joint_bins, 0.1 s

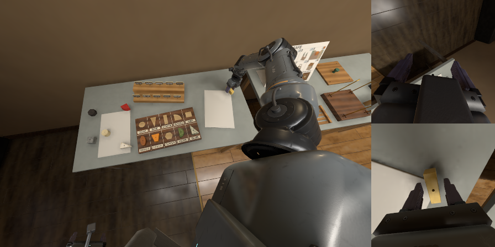R joints 39 79 -106 51 -26 27 -68, 187 -769 31, 0 0 -100, -51 -86 0, 50. L joints -14 -5 19 131 -3 -84 88, 409 374 215, 49 17 -85, 83 22 52, 94. Torso joints 558. Base. Head -60 69. Camera 188 -48 865, 18 -32 -93, -87 -50 0

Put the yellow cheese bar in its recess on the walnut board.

128 128 128 128 128 128 128 53 128 128 128 128 128 128 128 255 128 128 128 128 128 128
